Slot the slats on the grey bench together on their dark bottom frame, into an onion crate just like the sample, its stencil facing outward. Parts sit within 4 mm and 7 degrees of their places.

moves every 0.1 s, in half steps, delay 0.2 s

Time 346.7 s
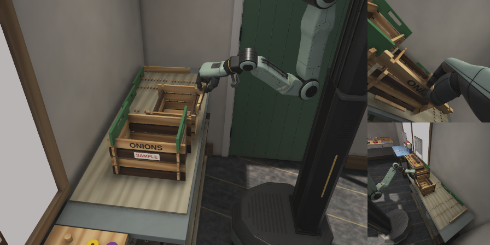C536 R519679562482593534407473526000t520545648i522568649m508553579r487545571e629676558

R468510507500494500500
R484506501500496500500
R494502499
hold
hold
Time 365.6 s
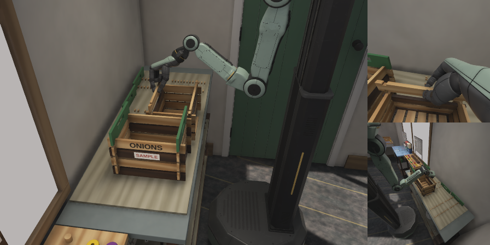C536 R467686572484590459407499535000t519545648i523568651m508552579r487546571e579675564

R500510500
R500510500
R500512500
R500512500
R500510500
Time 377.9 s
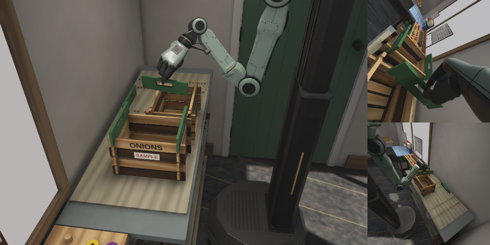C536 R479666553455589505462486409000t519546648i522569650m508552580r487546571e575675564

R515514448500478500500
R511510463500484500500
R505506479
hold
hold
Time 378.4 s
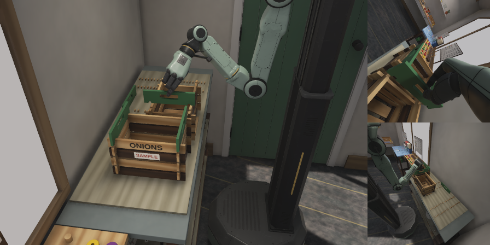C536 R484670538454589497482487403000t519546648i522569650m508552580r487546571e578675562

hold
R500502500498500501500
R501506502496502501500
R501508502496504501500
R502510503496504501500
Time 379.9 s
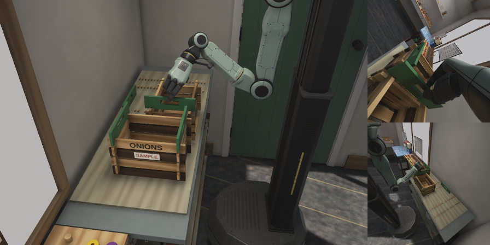C536 R485677538453588494479482404000t519546648i522569650m508552580r487546571e585676561

R500510500
R500508500
R500506500
hold
hold
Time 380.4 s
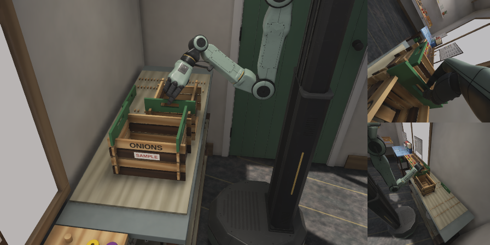C536 R484679538453588494479482404000t519546648i522569650m508552580r487546571e586676561

R500504500t501508497i501492497
Rt500501500i500499500
R500504500t500499500i500501500
R500504500
Rt501499500i500501500
hold
Rt501497500i500503500
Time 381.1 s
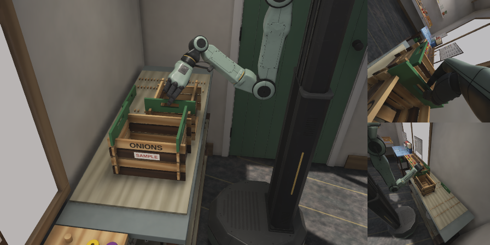C536 R485680538453588494479482404000t519544649i522571650m508552580r487546571e587676561

Rt500497500
Rt500497500m500500501r500500501
Rt500497500i499501500m500501504r500501505
Rt500497500i499500500m500501505r500501505
R500498500m500501505r500502505
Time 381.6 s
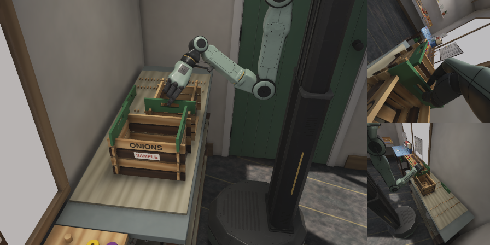C536 R485680538453588494479482404004t519540649i522574650m508552581r487546573e587676561

Rm499501504r500502504
R500496500
Rm500500502r500501502
Rm500500502
hold
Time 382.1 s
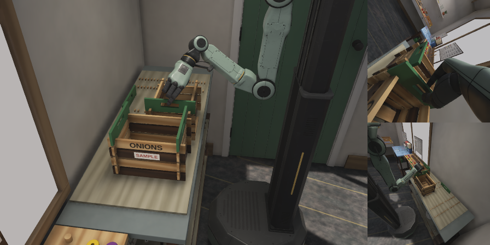C536 R485679538453588494479482404006t519538649i521574650m508553588r487548579e587676561

Rm500499502
hold
R500496500t501501500
R500486500t501505499i501496499m500500498r500500499
R500476500t500501500i500499500m500501500r500500501
R500470500t500499500m500500501r500500501
R495470506497504499500i499502501m500500501
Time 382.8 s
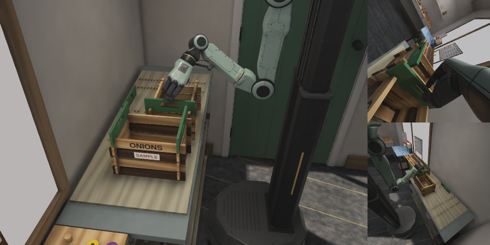C536 R485676538453588494479482404002t520541648i522572649m508553589r487549579e585676561

R485480517495508496500
R469486533490514492500
R454482549483520490500
R441482565478526486500
R433488578474534484500
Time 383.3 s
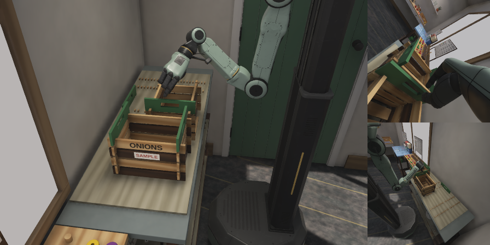C536 R478670545457590491468476409005t520539648i521574650m508553590r487549580e576675564

R429500583473538482500
R430518585475540481500
R433534583476540480500
R435548582478540482500
R436560580479542480500
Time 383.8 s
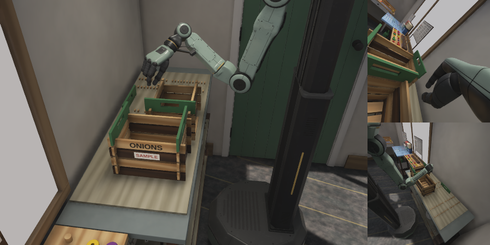C536 R460673567469593481434465433006t520539648i521574650m508553590r487549580e562672572

R441568580481542479500
R441570580479542480500
R439572581479542480500
R440570583479542480500
R440566583482544481500
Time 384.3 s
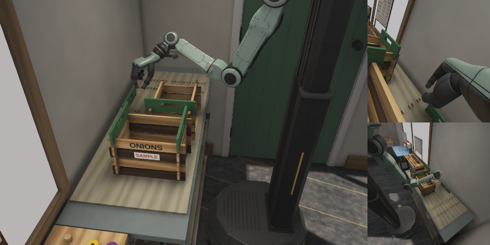C536 R443691589480593470409471472006t520539648i521574650m508553590r487549580e554669579

R444564585482544481500
R449560584483542483500
R454554578487538485500
R465548568491534487500
R473538553492528488500
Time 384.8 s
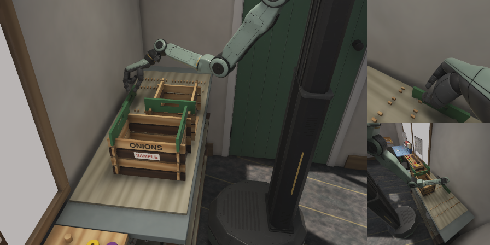C536 R428707611483590459402488513006t520539648i521574650m508553590r487549580e541660590

R482528537496520491500
R489516522499512496500
R497508509
hold
hold
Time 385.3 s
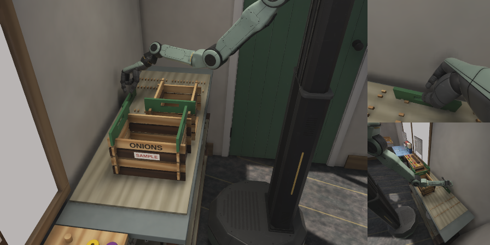C536 R423714620483588456404496529006t520539648i521574650m508553590r487549580e535655595

hold
R499512498
R499522498
R500526500
R500524500
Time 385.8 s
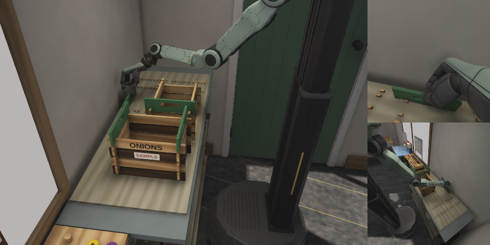C536 R424716620483589457404495529006t520539648i521574650m508553590r487549580e535655595

R500520500
R500516500
hold
hold
hold
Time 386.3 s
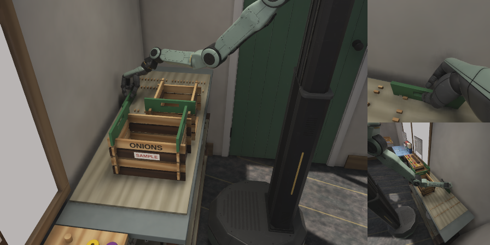C536 R423721620483589457404495529006t520539648i521574650m508553590r487549580e534654595

hold
Rt500503501i501495500
Rt500504500i501494500
Rt500505500i501494500
Rt500506500i501494500
Rt500501499i500497499
Rt500506498i501492497m500500498r500500498
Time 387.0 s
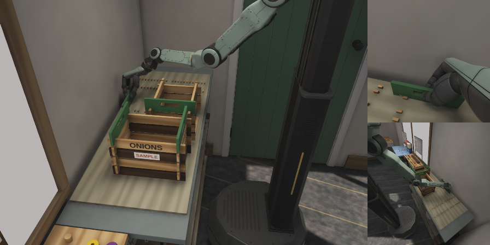C536 R423721620483589457404495529000t520542649i522569651m508553590r487549580e534654595

Rt501513495i502486494m500499496r500500496
Rt502517494i503484494
Rm500500496r500500496
Rm500500496r500500497
Rm500500496r500500497
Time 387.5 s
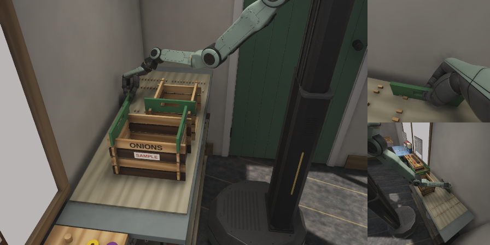C536 R423721620483589457404495529000t519543648i522566650m508552586r487549576e534654595

Rm500500496r500500497
R500500500
Rm500500498r500497499
Rr500497499
hold
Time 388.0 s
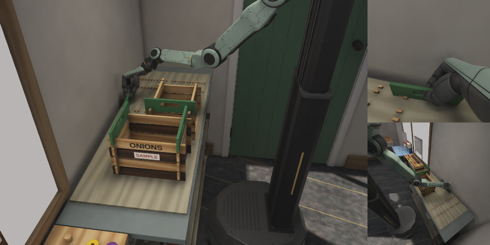C536 R423721620483589457404495529000t519544648i522567650m508552580r487548572e534654595

hold
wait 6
R500494500
R500482500e500482500
R500466500e500464500
R500454500e500458500
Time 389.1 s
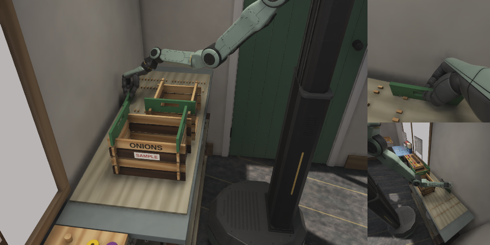C536 R423719620483589457404495529000t519544648i522567650m508552579r487546571e534653595

R502452499e502462499
R502460499e502460499
R502476499e498462501
R500492500
hold
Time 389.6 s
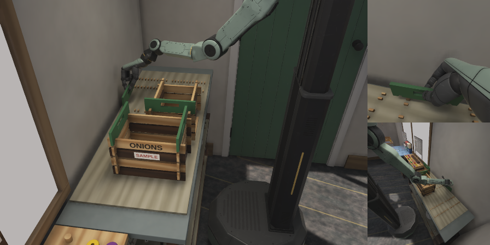C536 R424708620483589457404495529000t519544648i522567650m508552579r487546571e534642595

hold
hold
hold
R511486498500506500500
R521474495500512500500
R532468490500516500500
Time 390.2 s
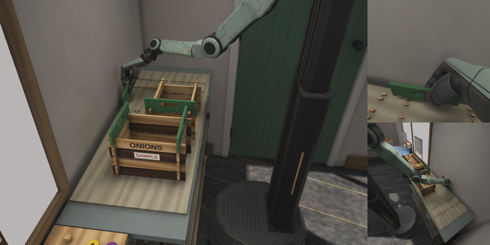C536 R424708620483589457404495529000t519544648i522567650m508552579r487546571e536643594

R538466488500520500500
R545464488500524500500
R548460489499526498500
R551456486497528499500
R554454487498530501500
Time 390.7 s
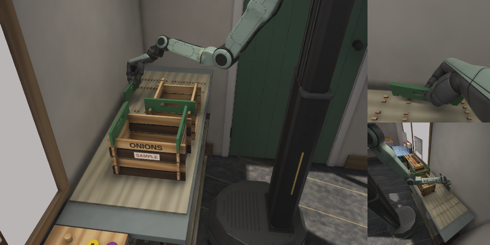C536 R434699618475589462412495547000t519544648i522567650m508552579r487546571e551654583

R560448488500532500500
R562442488499534498500
R566438486499540498500
R570436486499544498500
R574440483499546498500
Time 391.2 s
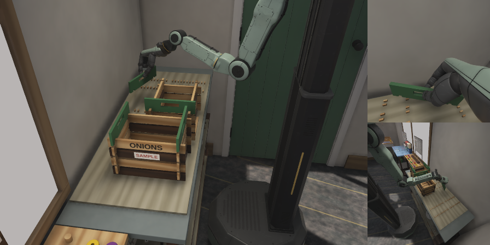C536 R450684616463588471431495572000t519544648i522567650m508552579r487546571e568661571

R572446482499546498500
R569456477501546497500
R567466473501546497500
R564480470499546498500
R565492467499546498500
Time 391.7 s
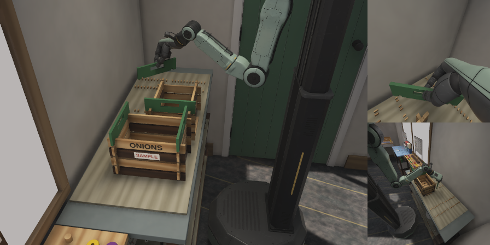C536 R469669611454588490469495595000t519544648i522567650m508552579r487546571e581663563

R563502464499544498500
R558508465499542498500
R549510469501536497500
R539512473501530497500
R528512478498524497500
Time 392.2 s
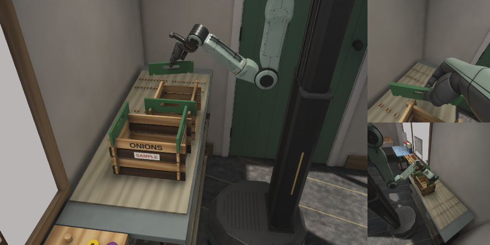C536 R487668603453588510511495599000t519544648i522567650m508552579r487546571e589663561

R520508484498516497500
R510504490499508498500
R504504495
R502502499
R500500500499500498500
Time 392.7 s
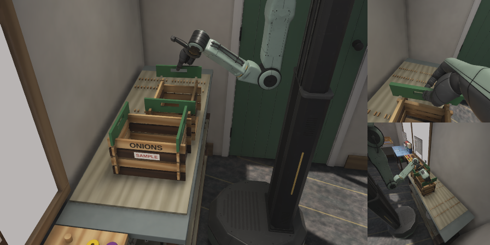C536 R493670599456588517527495596000t519544648i522567650m508552579r487546571e590663561

hold
hold
R500504500500502500500
R498508501499504498500
R497510499499506498500
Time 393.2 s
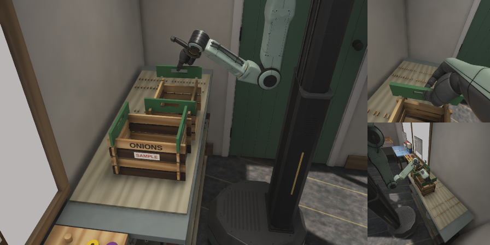C536 R493670599457589516527496596000t519544648i522567650m508552579r487546571e589663561

R497510499497508499500
R500510500497506499500
R500512500499504498500
R500512500
R500510500
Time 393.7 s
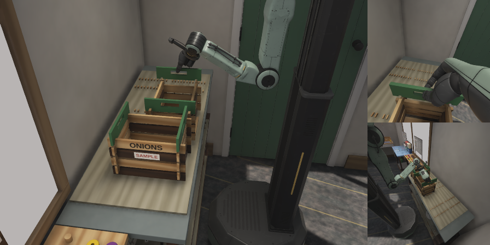C536 R493673599459589517533497594000t519544648i522567650m508552579r487546571e587663561

R500510500
R500510500
R500512500
R500512500
R500510500
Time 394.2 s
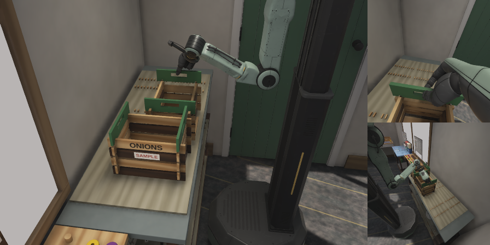C536 R493676599459590518533497594000t519544648i522567650m508552579r487546571e588663561

R502508499
R502510499
R500508500
R500506500
hold
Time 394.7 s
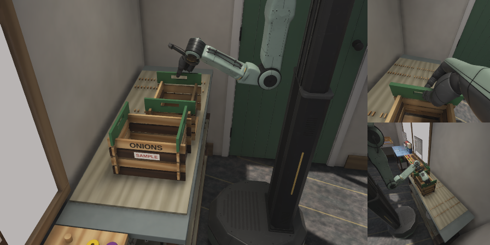C536 R493679599459589518533497594000t519544648i522567650m508552579r487546571e590663561

hold
Rt501510497i501490497
R500504500t500502499i500498499
Rt500499500i500501500
hold
R500504500t500499500
Ri500501500
Rt501496500i500504500
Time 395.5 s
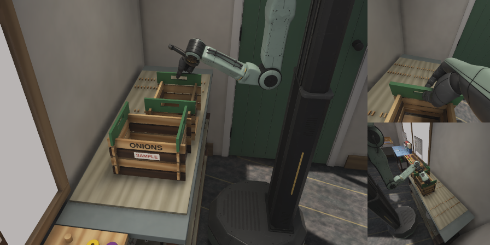C536 R493680599459589518533497594000t519542648i522569650m508552579r487546571e590663561

hold
Rt500497500i499504500m500500502r500500502
Rt500499500r500501505
Rm500500503r500501505
R500498500m500500503r500502505
